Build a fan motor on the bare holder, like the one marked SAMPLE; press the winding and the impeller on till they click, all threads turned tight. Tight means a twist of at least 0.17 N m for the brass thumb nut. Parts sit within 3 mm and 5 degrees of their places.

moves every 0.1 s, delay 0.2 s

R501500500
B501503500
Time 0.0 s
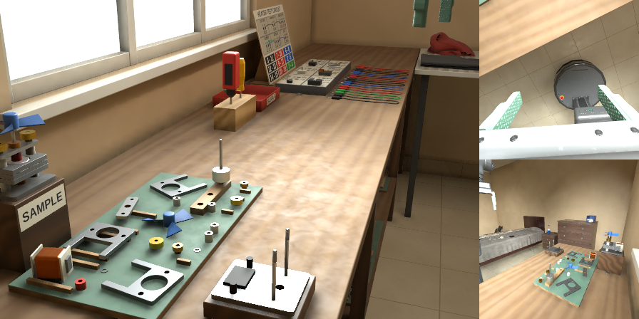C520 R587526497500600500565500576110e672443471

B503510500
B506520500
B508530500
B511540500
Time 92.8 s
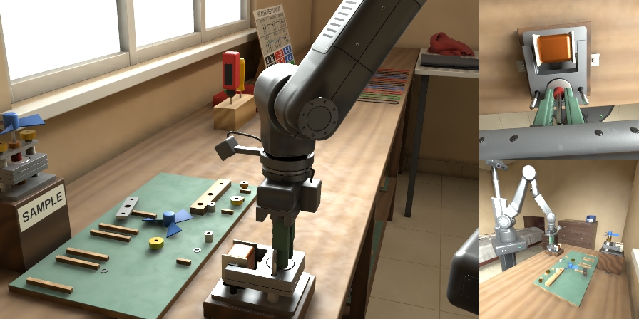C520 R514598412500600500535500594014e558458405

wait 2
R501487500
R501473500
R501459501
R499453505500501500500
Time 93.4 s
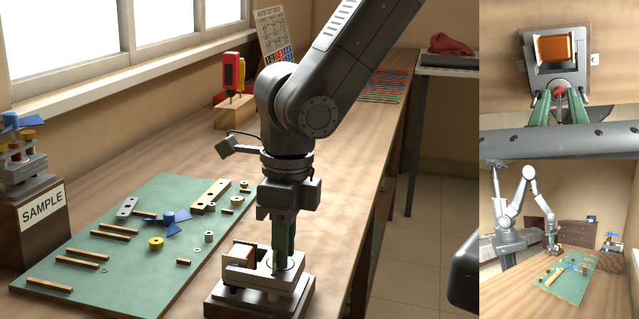C520 R514596411500600500535500594023e560457406

R489463518500505500500
R480480532500510500500
R474500540500512499500
R473514542500512499500
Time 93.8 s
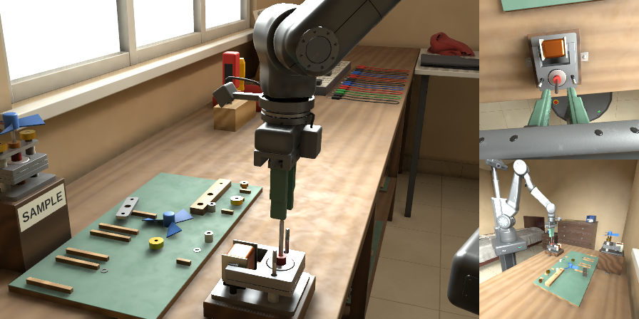C520 R512579415499600500538500593023e573450410

R473522541500511500500
R475526539500511501500
R476528538501511501500
R477530537501511500500
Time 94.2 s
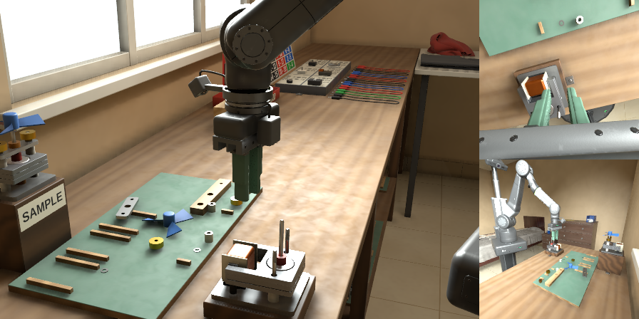C520 R500583432500600499554500584023e561456418

R478532536500510500500
R479532533500509501500
R486526523501507501500
R493517512501504501500
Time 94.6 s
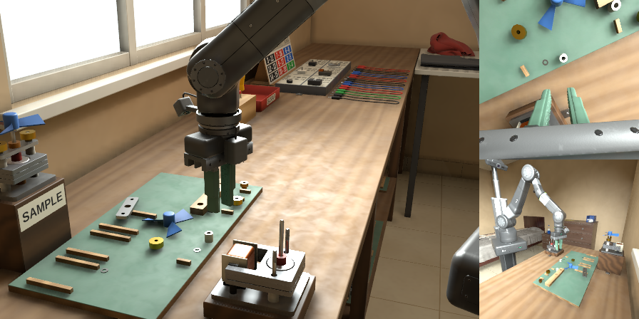C520 R490596448501600499567500575023e545467426

R498508505
hold
hold
hold
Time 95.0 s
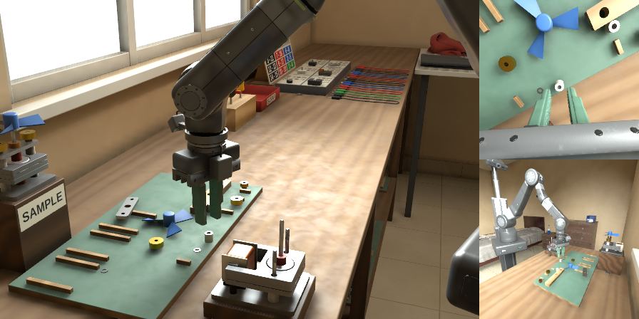C520 R486605455500600500572500570023e538474431

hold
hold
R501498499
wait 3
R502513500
